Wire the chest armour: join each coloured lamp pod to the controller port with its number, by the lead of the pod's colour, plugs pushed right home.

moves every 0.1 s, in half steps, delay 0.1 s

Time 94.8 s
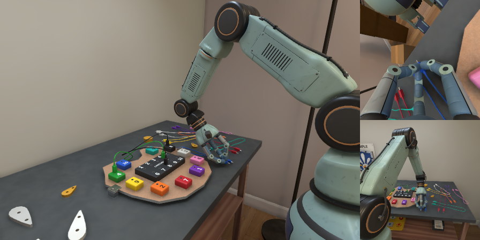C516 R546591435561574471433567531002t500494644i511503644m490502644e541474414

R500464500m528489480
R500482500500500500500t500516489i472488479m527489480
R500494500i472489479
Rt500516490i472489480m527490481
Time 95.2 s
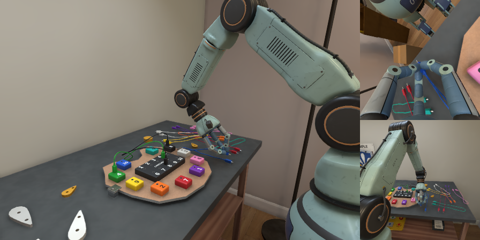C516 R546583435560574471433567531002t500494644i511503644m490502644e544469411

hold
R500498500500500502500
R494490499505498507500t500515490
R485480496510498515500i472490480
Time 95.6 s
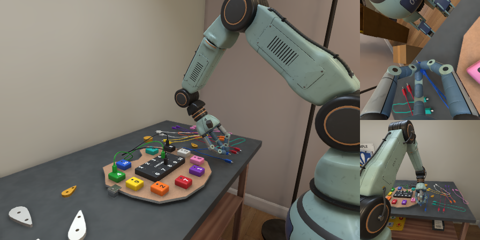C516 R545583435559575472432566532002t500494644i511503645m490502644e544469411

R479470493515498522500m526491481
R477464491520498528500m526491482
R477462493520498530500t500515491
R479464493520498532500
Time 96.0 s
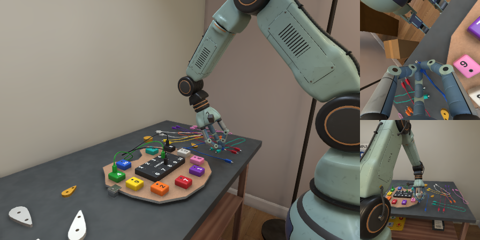C516 R540576434546587483421549537002t500494644i511503645m490502644e550459403

R479468493520500532500
R479468493520500530500t500514491i473491481
R479470493520500530500i474491482m526492482
R479470493520500532500m526492483
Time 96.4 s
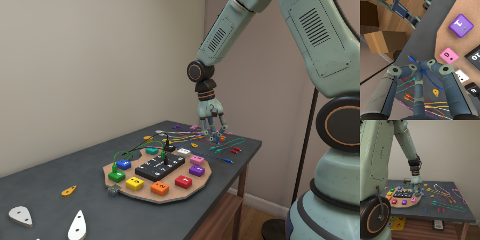C516 R535570433525597498413523542002t500494644i511503645m490502644e560448391

R479472493518500530500t500513491
R477472493518500530500i474492482m525492483
R477474493520500532500t500513492i474492483
R475476491520500532500i473491482m526492483
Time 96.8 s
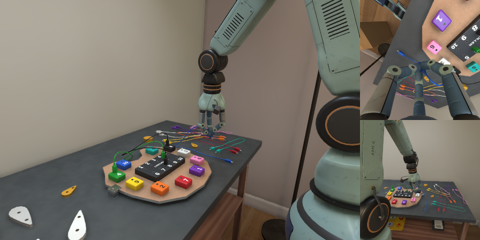C516 R530564432502599512410496544002t500494644i511503645m490503645e571442381

R470478490518500532500t500514491i472491480m527492481
R466482490516498532500m527492482
R462490491516498532500i473491481
R454496488516498532500t500513492
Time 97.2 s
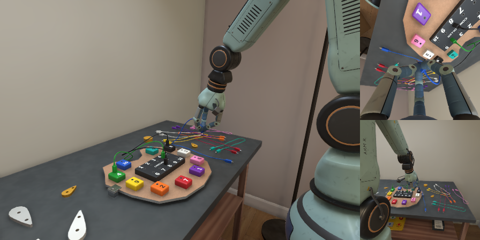C516 R521559430476593527415466541002t500494644i511503645m490503645e580438371

R446510485514498532500i473492481
R440526486514498532500
R437548484513498533500
R439564482510498527500
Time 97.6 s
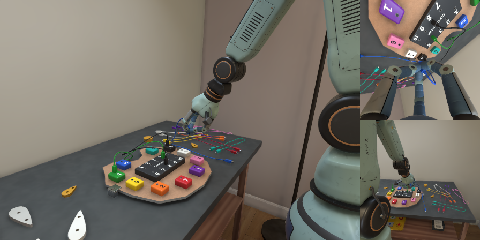C516 R510562428457583535424446535002t500494644i511504645m490503645e577439373

R460570487504500516500t501512492
R481566494499500506500m526493482
R496548499496500499500
R500530500497500496500m527492482
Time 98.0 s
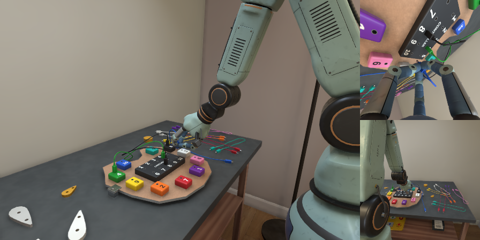C516 R503576426449578537429438534002t500494644i511504645m490503645e562445384

R500514500i472491481
Ri472491480m527492481
Ri472492480
Rt501512493
Rt501512493
hold
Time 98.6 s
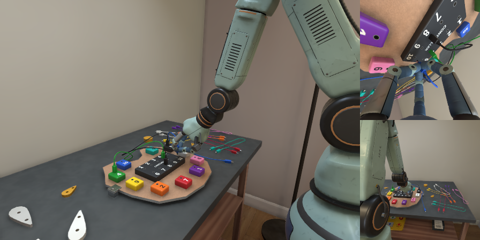C516 R503579426450579536429439535002t500494644i511504645m490503645e558447386

Rm527493482
Rt501511493i472492481
R500502500m526493483
R499514504497500505500i473493481
R499524508495500509500t501510494
R497524508497500508500t501510494
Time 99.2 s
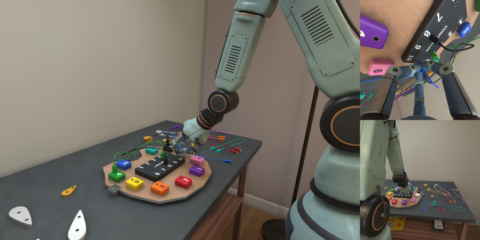C516 R502580426449578535430438535003t500494644i511504645m490503645e557448387

R497518506t501510494
R500512502t501510494m527493482
R504512499t501510494i472492481
R502514500t501510494i472491480
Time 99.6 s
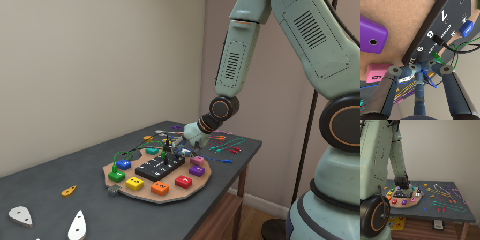C516 R502583427446577535432436536002t500495644i510505645m490504645e554451391

R500514500t501509494
R498512500t501508495
R496510501t501508495
Ri472489479m529491480
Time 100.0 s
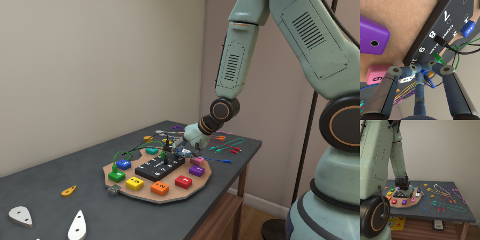C516 R502584428446577535432436536002t500496643i510506644m489505645e553452391

Rt501509495i471489479
Rt501509495
Rt501509495
Rt501508495
R498514498t501508495m529491480
R498520498t501508495m529492480
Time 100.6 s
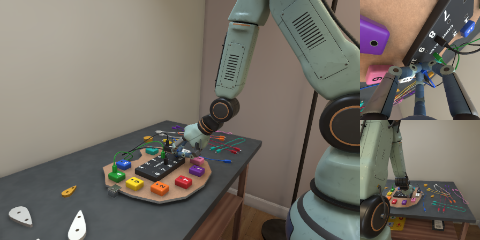C516 R502584427446577535432436536002t500496643i510506644m489505645e553452391

R500522498
R498520500t500514490i475485481m526486481
R498516500i474485481
R498516500t500515489i473484479m527485480
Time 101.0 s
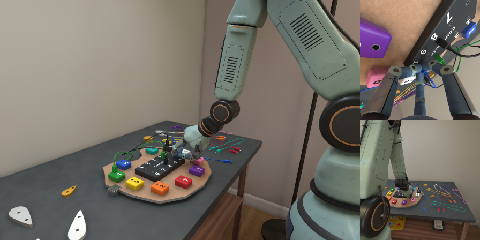C516 R502586427446576535432436536002t500497643i510506644m490505644e552453392

R498516500497500496500t500515489i472484478m528485479
Rt500516489i471484477m528484478
Rt500516488i470483476m529484477
hold
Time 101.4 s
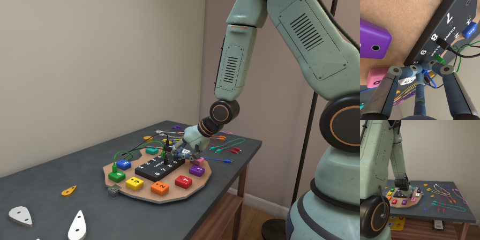C516 R502586427446577535432436536001t500498642i511506644m490505644e551453392

hold
R498508500t500508495i483491490m516491490
R500500500t500500501i499500500m501500500
R500500500t500498500i501501500m499501500
Rt500497499i503502500m497502500
R498498500t500497499
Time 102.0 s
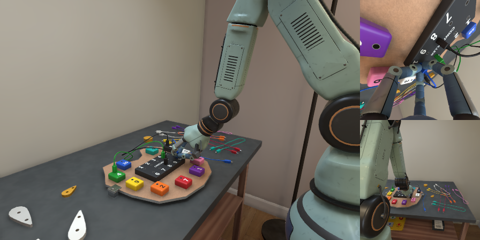C516 R502585427447577534432437536006t500495643i513507645m488506645e552452392

R498490500m498501500
R500468500503500504500
R502444502507498505500t500495501
R502418512508494497500t500492503i501501501m499501501
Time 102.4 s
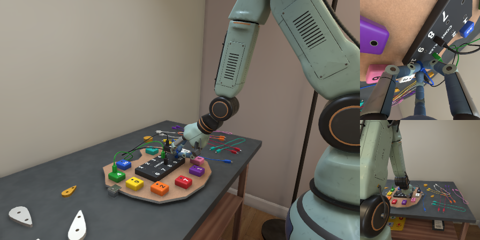C516 R502582427446577535432436536010t500492642i514508645m486507644e555450390

R505408524506492487500t500492503m498501502
R523426535503496475500t500494503i502501501m498502502
R544458542499500466500i501501501
R552482539495502462500t500498501
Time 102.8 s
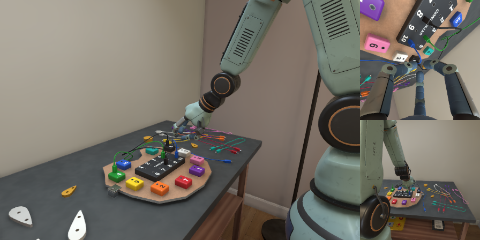C516 R506565433454581536424443530019t500483646i516509646m484509646e572441378

R553496535491502461500t500498500
R550502529489500461500
R548506526487500463500
R544510524487500463500
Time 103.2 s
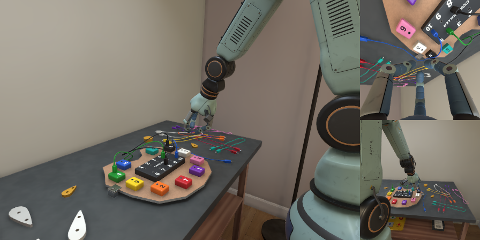C516 R517564439478593530411469533021t500481646i516509647m484509647e571441380

R541514521485500464500
R538518515485500464500
R536522511483500464500
R533524508483500464500
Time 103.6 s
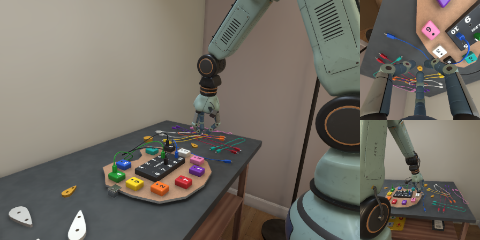C516 R526567443500598521406493535021t500481646i516509647m484509647e567444384

R531528506481500466500
R527530502482498468500
R526532500480498468500
R526534498479498466500
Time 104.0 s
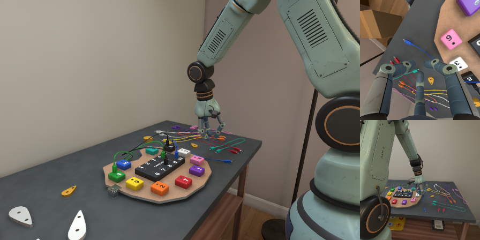C516 R534572444525596508408521533021t500481646i516509647m484509647e559450394

R526536498480498468500
R526538498480498468500
R526538498480500468500
R522536497482500474500
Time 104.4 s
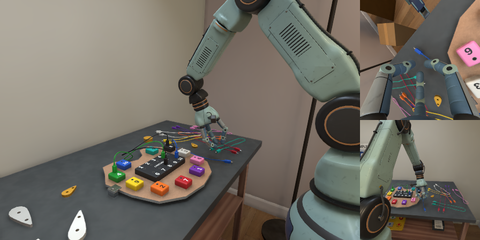C516 R541581443550586492418551525021t500481646i516509647m484509647e547463406

R518534498485500480500
R514528496490500487500
R510522497495500493500
R506512499
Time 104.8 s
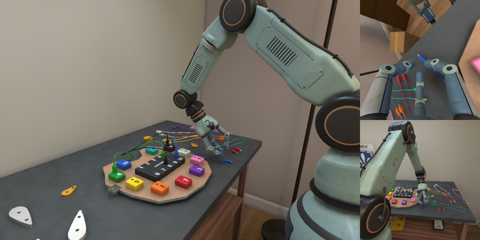C516 R545586442561578484425563520021t500481646i516509647m484509647e543470411

R502504500
hold
hold
hold
R513512494499506496500
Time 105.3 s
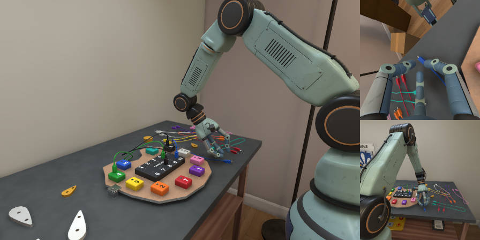C516 R545588442562577483426564520021t500481646i516509647m484509647e542472412

R525524491497508492500
R521528493497506494500
R512526496
R504516497
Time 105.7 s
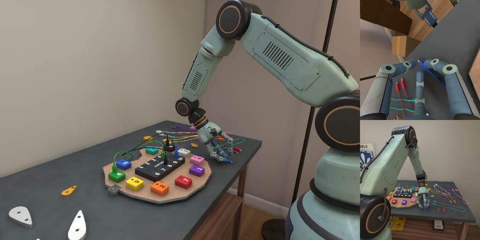C516 R549593441564574480429567522021t500481646i516509647m484509647e541475415

R502508500
hold
hold
hold
R500504500t500504500i495498500m504498500
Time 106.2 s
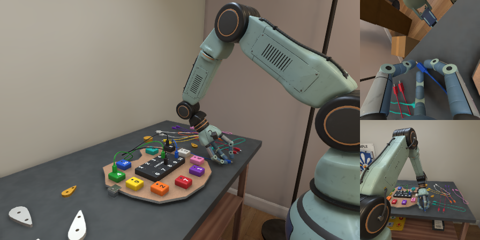C516 R550594440564574480429567522021t500481646i516509647m484509646e541476415

R500506500
R500508500t500504500
R500508500t500504500i496499500m504499500
R502508500t500504500i500502500m499502500
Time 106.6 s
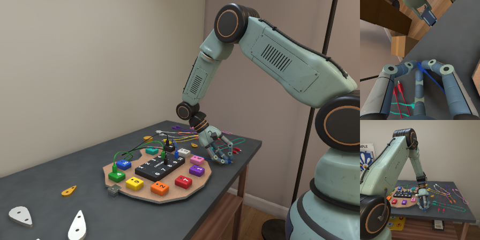C516 R549595440564574480429567522010t500486646i512504646m488504646e540476415

R502508500t500501500i499502500m500502500
R502508500t500506497i490498496m509498496
R502504500t500515491i478491487m521492488
R502494500t500524483i469486475m531486476
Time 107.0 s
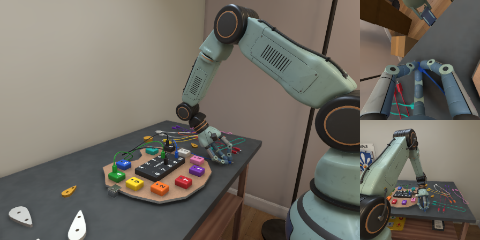C516 R549596440564574480429567522007t500488646i511502645m488503645e540477415

R502478500t500525483i467485472m533485473
R500458500t500521485i467486472
R500446500t500519487
R500452500m532487473
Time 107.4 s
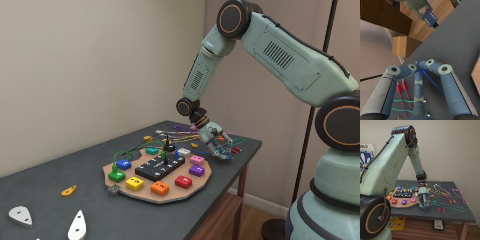C516 R550588440564575480429567522002t500493643i510501644m489502644e543471413

R500466500i467487472
R500482500
R500494500t500518488
hold
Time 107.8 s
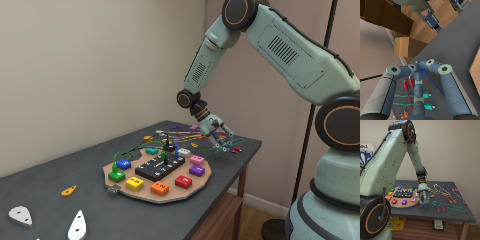C516 R550583440564574480429567522002t500493643i510501644m489502644e545469411

Rm533488474
R496498501i466488472
R478486503505504503500m533488473
R455474508509506507500
R433460511512510515500t500517488
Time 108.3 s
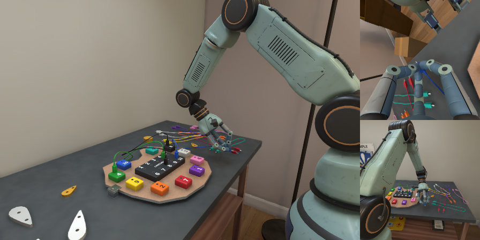C516 R548582441563575480429566524002t500493643i510501644m490502644e545468410

R419452513517514518500
R411450514519516522500t500517489
R411452514521516523500
R415458514521516523500m534488473
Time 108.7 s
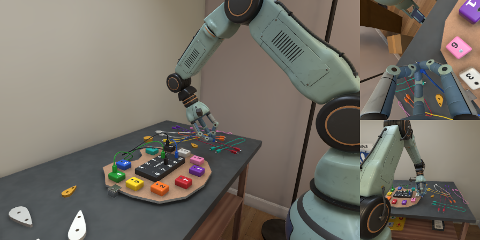C516 R528571444549586485423551540002t500493643i510501644m490502644e546463404

R417462513521516523500i466489472m534489473
R419466511521518523500
R418468509524518525500t500516490
R422472507522516525500
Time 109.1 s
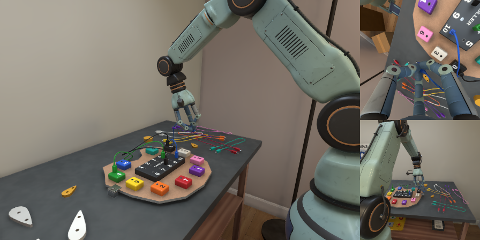C516 R512564447534594494423532554002t500494643i510501644m490502644e546461401

R422474507522516525500t500515490
R422478503521518523500i466489473m533489474
R421480497521518523500m532490475
R422484488524516525500t500514491
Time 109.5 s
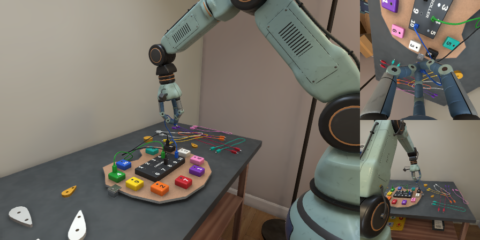C516 R494559448517598506427509568002t500493643i510501644m490502644e545459397

R423488482524516525500m533490474
R422492472522516525500
R423498466521516523500i466490473m533490475
R425504456523518523500t500513492
